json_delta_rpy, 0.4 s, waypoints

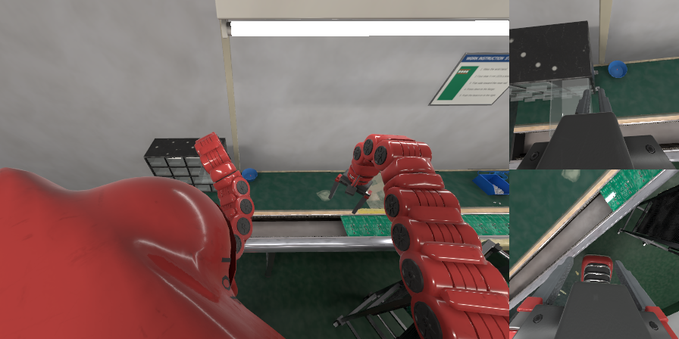R 639 96 353, 0 0 -100, 0 -100 0, 80. L 493 632 321, 40 39 -83, 70 -71 0, 15. Camera 142 59 918, 50 49 -72, 70 -71 0

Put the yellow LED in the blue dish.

{"right": {"position": {"x": 0.4, "y": 0.0, "z": 0.1}, "rotation": {"roll": 0.1, "pitch": 0.0, "yaw": 0.0}}, "left": {"position": {"x": -46.8, "y": 12.6, "z": -10.1}, "rotation": {"roll": -0.9, "pitch": 1.7, "yaw": 0.3}}}
